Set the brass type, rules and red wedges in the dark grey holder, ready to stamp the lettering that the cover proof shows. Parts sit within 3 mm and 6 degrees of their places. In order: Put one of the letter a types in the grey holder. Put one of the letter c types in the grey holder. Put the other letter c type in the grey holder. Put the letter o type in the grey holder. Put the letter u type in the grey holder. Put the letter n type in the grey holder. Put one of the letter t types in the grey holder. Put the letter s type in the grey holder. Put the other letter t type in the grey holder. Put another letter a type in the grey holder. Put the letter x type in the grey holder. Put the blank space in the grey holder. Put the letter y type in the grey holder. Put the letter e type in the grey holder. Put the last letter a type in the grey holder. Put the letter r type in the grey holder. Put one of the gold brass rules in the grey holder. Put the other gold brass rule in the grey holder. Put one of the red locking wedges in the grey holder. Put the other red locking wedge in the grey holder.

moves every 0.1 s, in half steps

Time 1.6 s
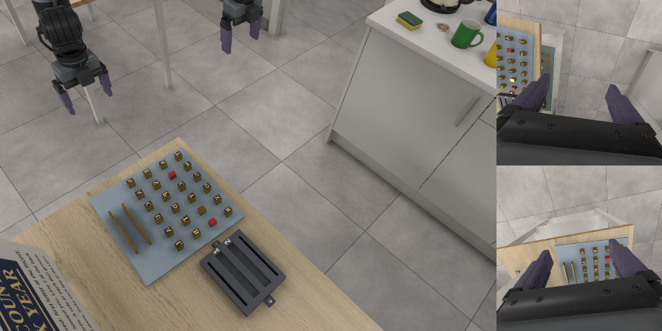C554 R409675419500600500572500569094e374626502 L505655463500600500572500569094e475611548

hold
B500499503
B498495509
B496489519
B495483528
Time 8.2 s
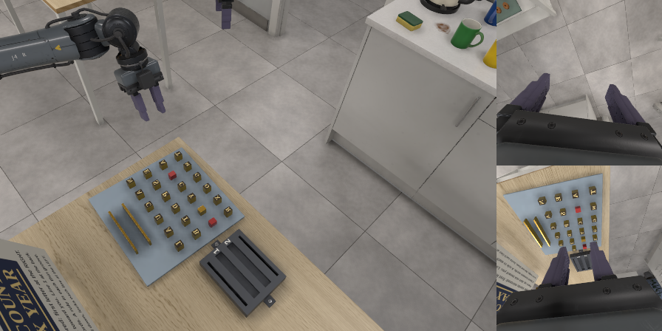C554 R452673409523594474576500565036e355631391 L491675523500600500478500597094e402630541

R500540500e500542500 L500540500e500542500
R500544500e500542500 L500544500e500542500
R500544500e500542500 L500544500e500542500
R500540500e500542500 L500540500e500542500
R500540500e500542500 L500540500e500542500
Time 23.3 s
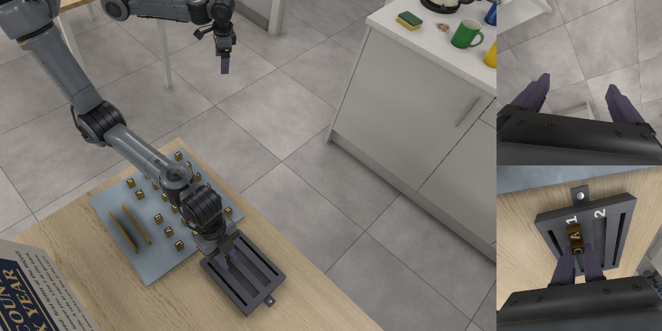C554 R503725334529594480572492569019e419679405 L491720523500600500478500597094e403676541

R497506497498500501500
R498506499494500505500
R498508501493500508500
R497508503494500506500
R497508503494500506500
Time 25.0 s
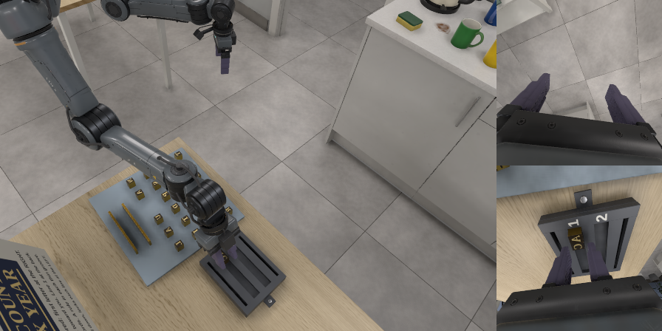C554 R502725335524594475573500569029e416680403 L491720523500600500478500597094e403676541

R470470551500502500507
R458482571
R452492583502504501500
R451498585
R451500585
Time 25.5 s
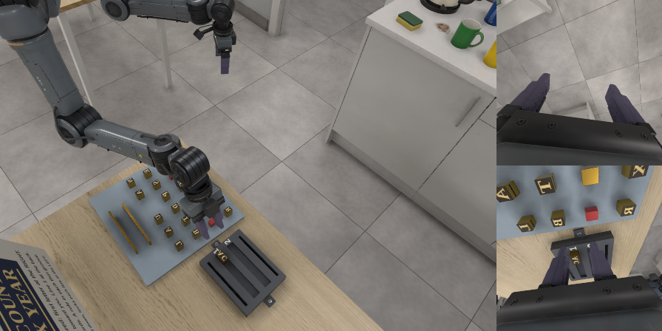C554 R490719355524594475574500567036e400688410 L491720523500600500478500597094e403676541

R449502585499502502500
R449502585499504502500
R451502585
R452502583502502501500
R452504582502502501500
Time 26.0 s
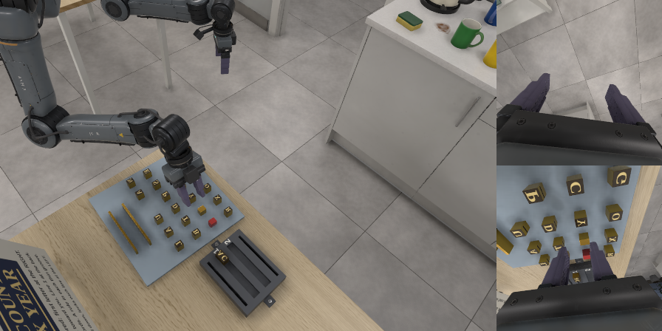C554 R476719378523594474576500565036e379689410 L491720523500600500478500597094e403676541

R458508571
R467516555500502500500
R481520536500502500500
R493518517502502501500
R499512504
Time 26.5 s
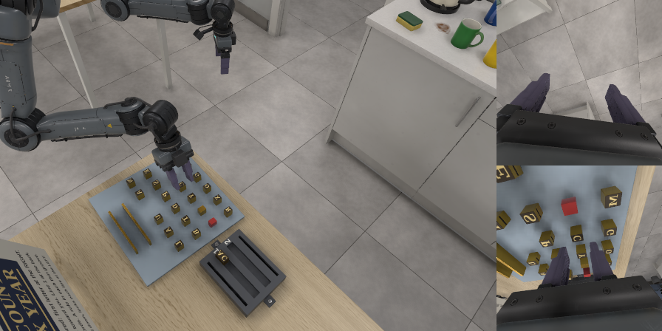C554 R469723391522594473577500564036e369687405 L491720523500600500478500597094e403676541

R500506500
hold
hold
hold
R502514501
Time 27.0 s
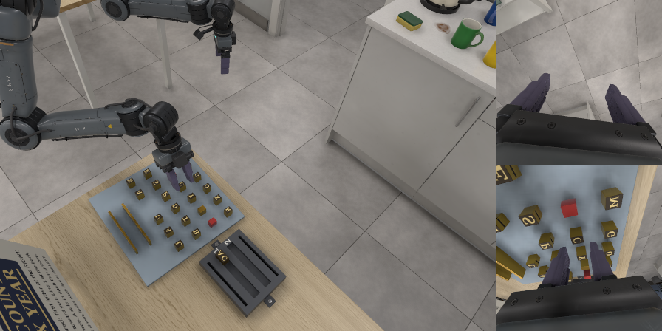C554 R469724391522594474577500564036e369687406 L491720523500600500478500597094e403676541

R500528500
R500528500
R500520500
R500510500
R500504500
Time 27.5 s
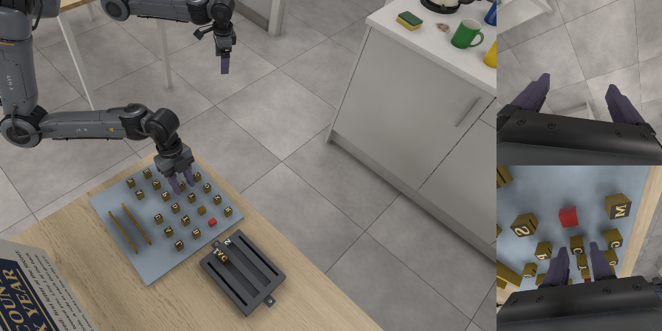C554 R469730391522594474577500564036e368688408 L491720523500600500478500597094e403676541

hold
R500500500500500500475
hold
hold
hold
hold
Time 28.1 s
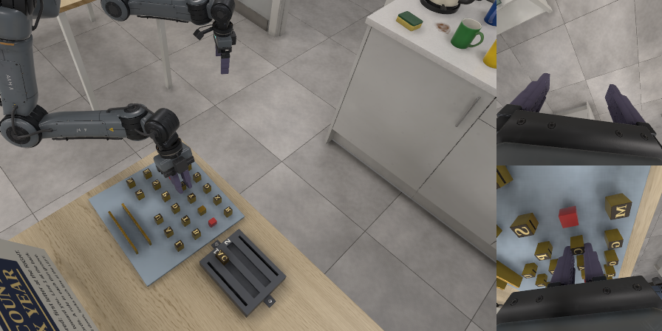C554 R469730391522594474577500564019e368688408 L491720523500600500478500597094e403676541

hold
R500498500
R501486498
R503470497
R511454485501498498500
R520448468
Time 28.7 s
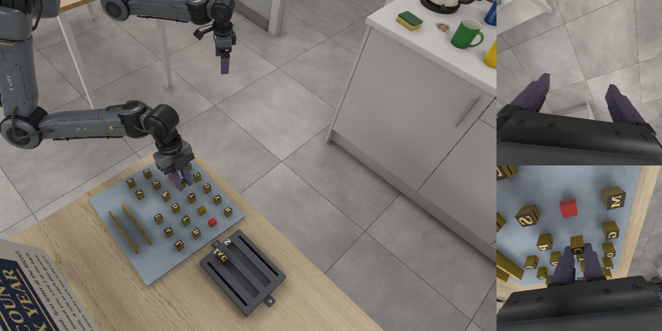C554 R470724389523594474577499564019e369688407 L491720523500600500478500597094e403676541

R533456445502498499500
R546468426501498498500
R550482417501498498500
R552492411501498498500
R552498411501498496500
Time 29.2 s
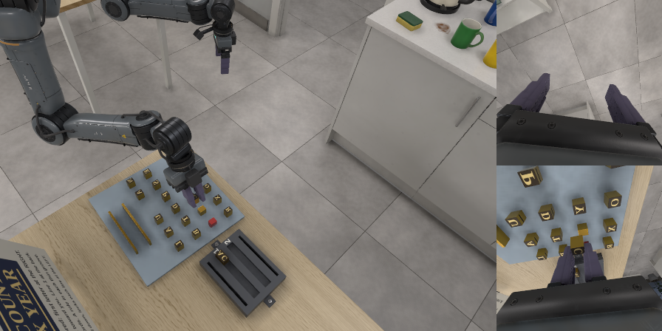C554 R482716370524594477575497566019e388690414 L491720523500600500478500597094e403677541

R553500414501498496500
R553500414501498498500
R552498411501498498500
R553498409
R552498411501498498500
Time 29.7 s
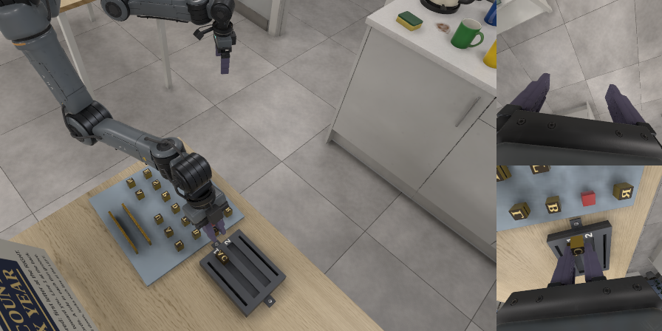C554 R496717346527594479574494567019e411684410 L491720523500600500478500597094e402677541

R551498415501498496500
R546502424499498496500
R526520456499498498500
R507538485501498498500
R498538499
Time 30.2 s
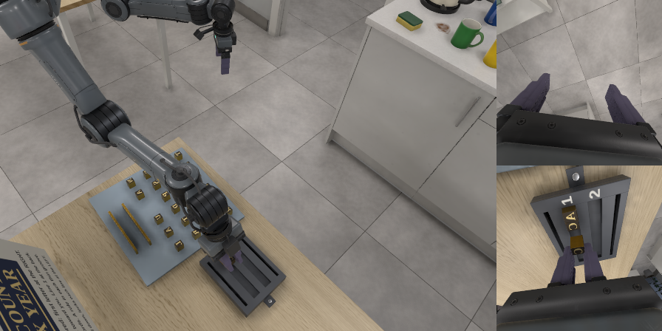C554 R506719331529594481572492568019e423676402 L491720522500600500478500597094e403676541

R500522500
R501508498
hold
hold
hold
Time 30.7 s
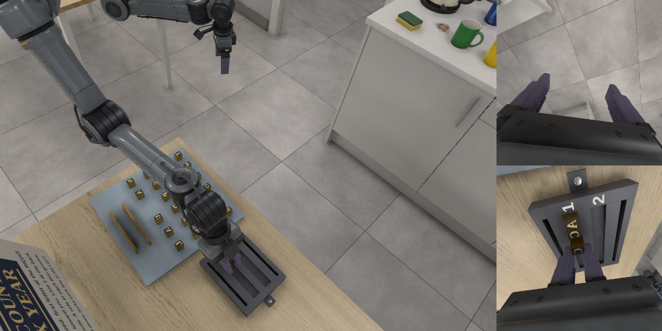C554 R506724331529594481572491569019e423676403 L491720523500600500478500597094e403676541

hold
R501504498
R498508499
R496508499
R496506499499500502500
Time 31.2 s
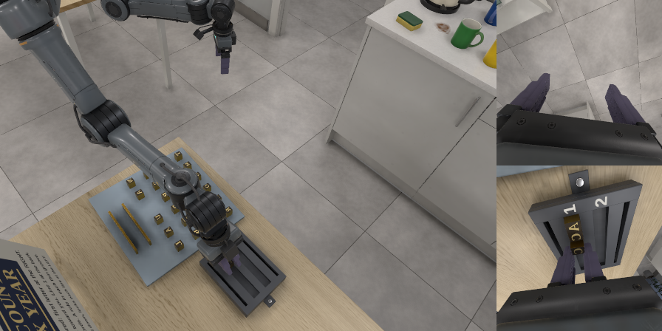C554 R505726331529594481572491569019e423677403 L491720523500600500478500597094e403676541

R498506499496500505500
R498508501494500506500
R497512503494500506500
R499510504494500506500
R499506502494500505500
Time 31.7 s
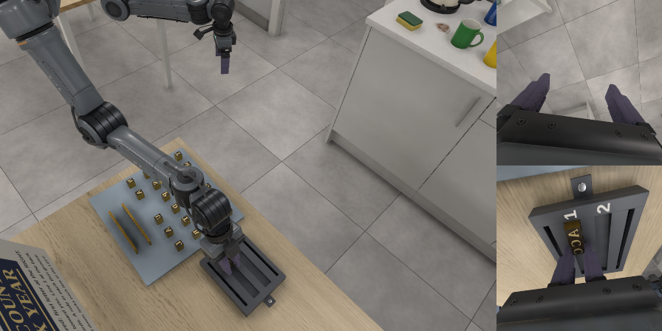C554 R505728332524594476573499569019e421677401 L491720523500600500478500597094e403676541

hold
hold
R499502502499500502510
hold
hold
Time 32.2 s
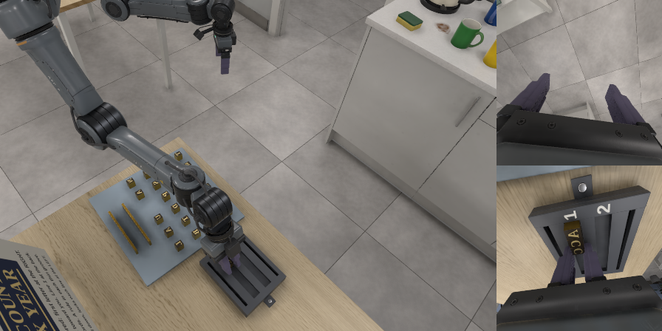C554 R505728332523594475573500569019e421677401 L491720523500600500478500597094e403676541

hold
R500498500
R501484498
R499470502
R495462515
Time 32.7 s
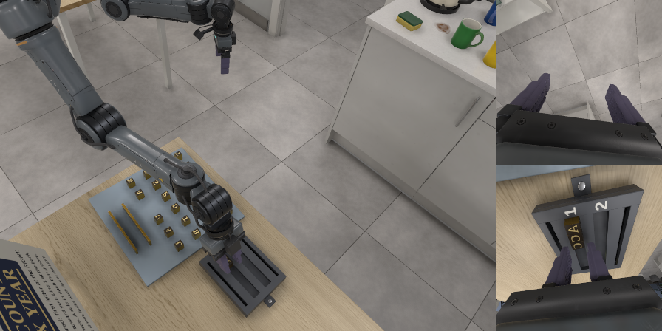C554 R505724332523594475573500569029e420677401 L491720523500600500478500597094e403676541

R489464534500502500500
R484478560
R477492581500502500507
R473498590500504500500
R472500592
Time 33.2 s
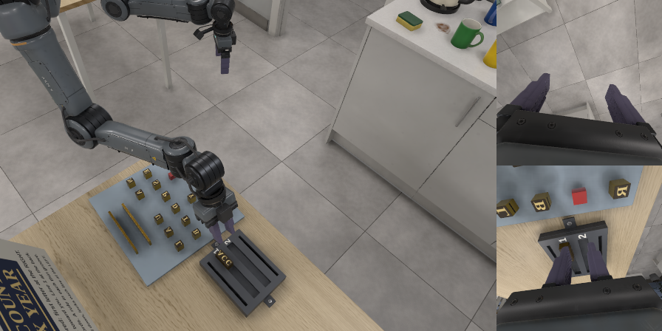C554 R499719352523594474574500567029e410684407 L491720523500600500478500597094e403676541

R474500590502502501500
R474502590502502501500
R474502590500504500500
R474502590
R474502586500502500500
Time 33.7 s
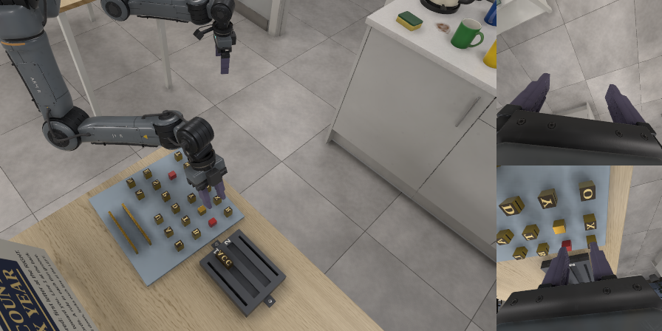C554 R491719377522594474576500565036e395688407 L491720523500600500478500597094e403676541

R475504580
R481512563502502501500
R488520546
R494518525500502500500
R498516508
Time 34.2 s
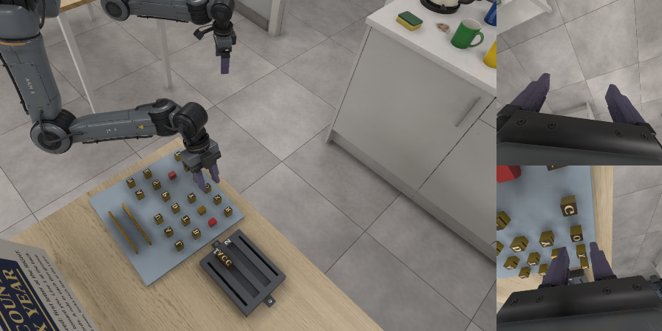C554 R487723390522594473577500564036e388687404 L491720523500600500478500597094e403676541

hold
hold
hold
hold
R500516500
R500530500
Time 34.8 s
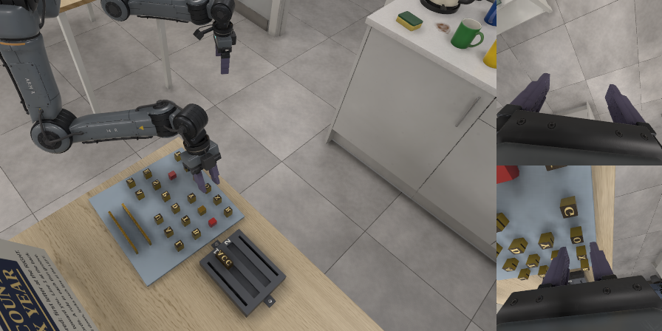C554 R487725390522594473577500564036e388688405 L491720523500600500478500597094e403676541

R500530500
R500520500500498500500
R501510498
R500504500
hold
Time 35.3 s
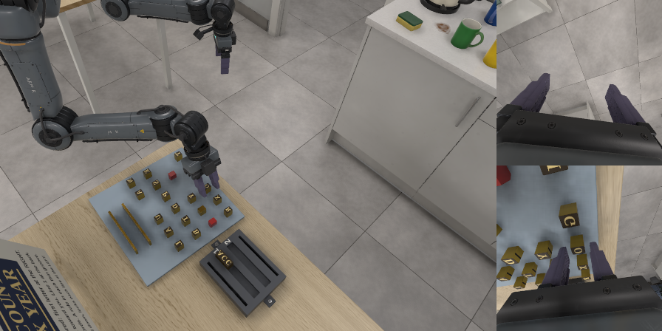C554 R487730390522594474577500564036e387689408 L491720523500600500478500597094e403676541

R500500500500500500475
hold
R500500500
hold
hold
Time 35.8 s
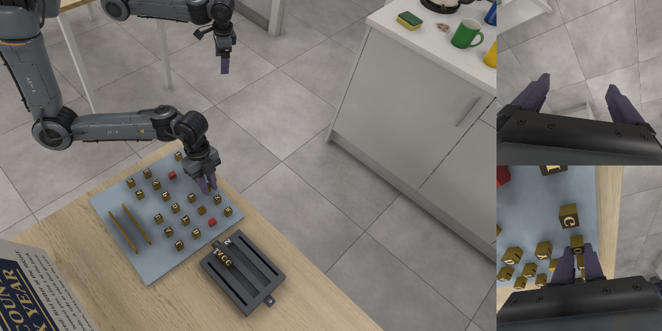C554 R487730390522594474577500564019e387689408 L491720523500600500478500597094e403676541

hold
R500498500
R500486500
R501472498
R504458487501500498500
R510448474502498499500
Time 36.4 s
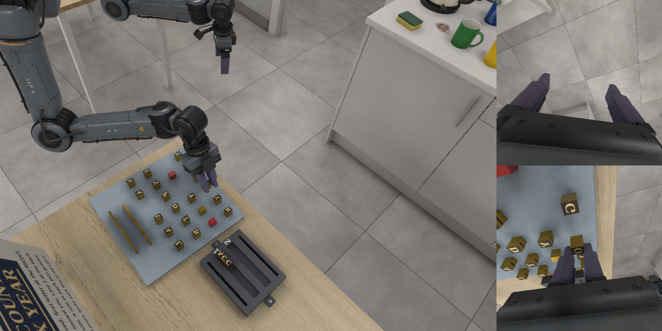C554 R488723388523594474576499565019e388688406 L491720523500600500478500597094e403676541

R518454449502498499500
R527468427501498498500
R529482413501498498500
R529492411501498498500
R529498411501498496500
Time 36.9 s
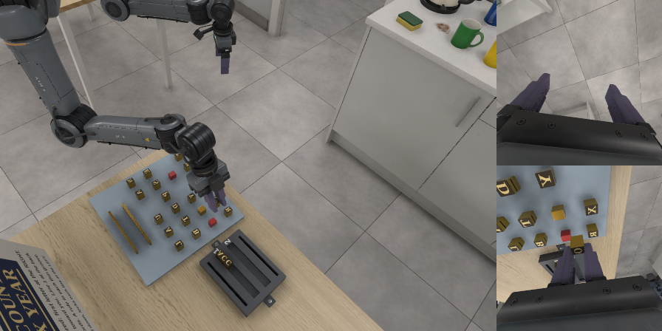C554 R495717367525594477575497566019e399688410 L491720523500600500478500597094e403676541

R530498409501498496500
R530498409501498498500
R530498409501498498500
R530498409
R527500410501498498500
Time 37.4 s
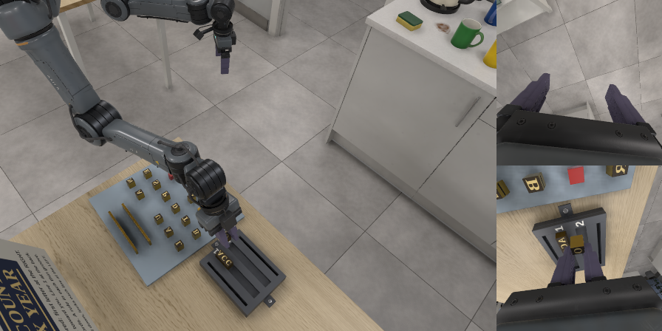C554 R503717345527594479574494567019e416682408 L491720523500600500478500597094e402677541

R527502412501498496500
R526508422
R518522449501498498500
R507534477501498498500
R500530494
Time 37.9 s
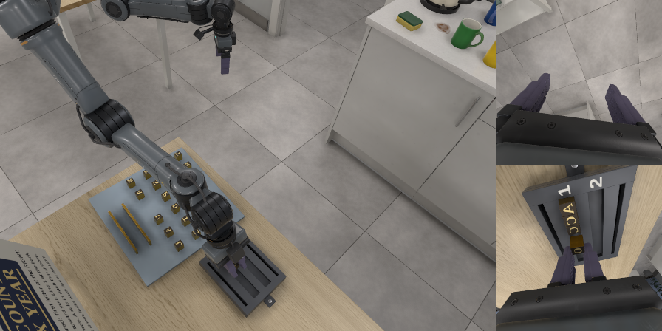C554 R508722328529594481572491569019e426673400 L491720523500600500478500597094e403676541

R500518500
R501506498
hold
R500500500
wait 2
R500504500
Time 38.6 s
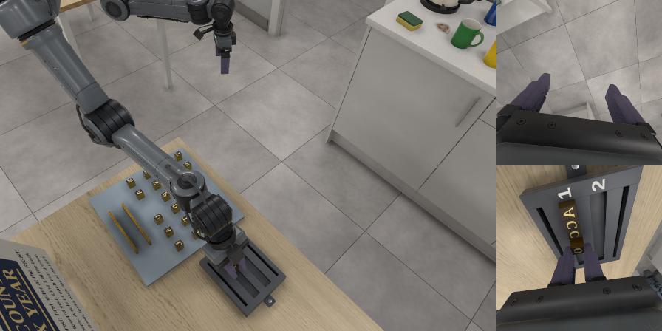C554 R508724328529594481572492569019e426673400 L491720523500600500478500597094e403676541

R500508500
R499508498
R497506497498500501500
R496506499495500503500
R497508503494500506500
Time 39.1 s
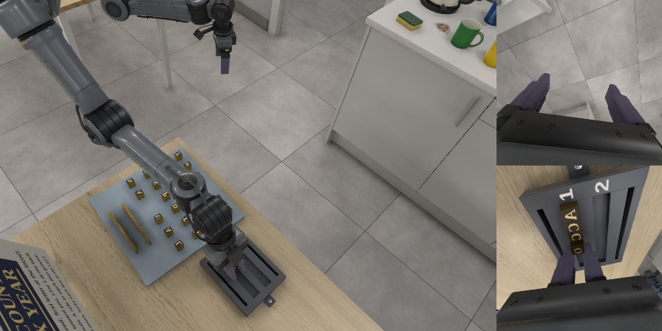C554 R508726328529594479572493569019e426674400 L491720523500600500478500597094e403676541

R497512503493500508500
R499510504494500506500
R499506502496500505500
hold
hold
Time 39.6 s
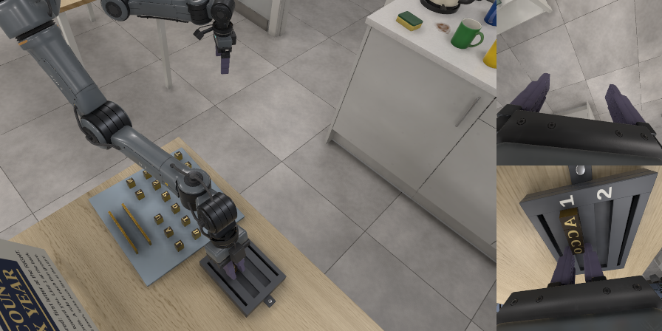C554 R508728329523594475572500569019e425674399 L491720523500600500478500597094e403676541

R499502502500500500510
hold
hold
hold
R501496498
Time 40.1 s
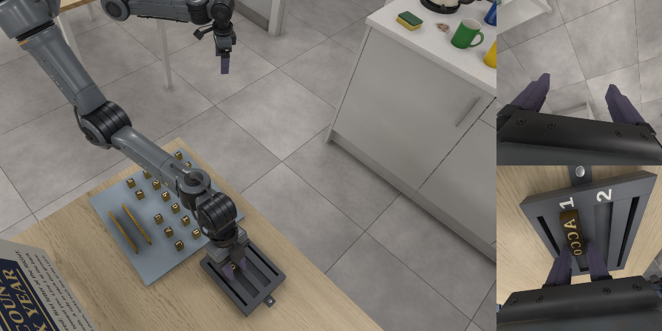C554 R508728329523594475572500569029e424674399 L491720523500600500478500597094e403676541

R501482498
R497470503
R479466514
R458468527500502500500
R437480541500504500500
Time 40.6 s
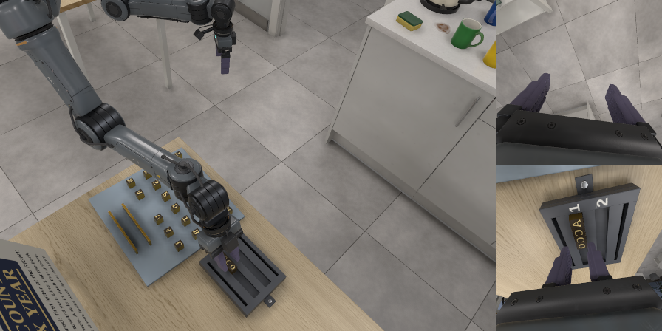C554 R501720333523594475573500568029e419678401 L491720523500600500478500597094e403676541

R424490550500504500507
R419498555
R420500555502502501500
R421502553
R419502553500504500500
